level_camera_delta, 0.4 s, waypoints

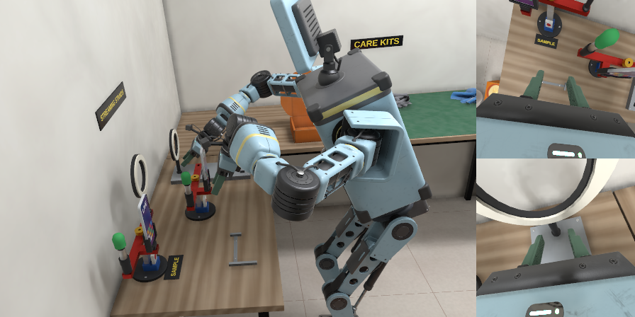R -312 826 1577, -71 70 1, 2 0 100, 48. L -124 637 1037, -45 89 0, 0 0 100, 46. Base. Camera 1703, -4 47 88, 100 9 0

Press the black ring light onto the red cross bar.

R466522499499499499479 B500500500
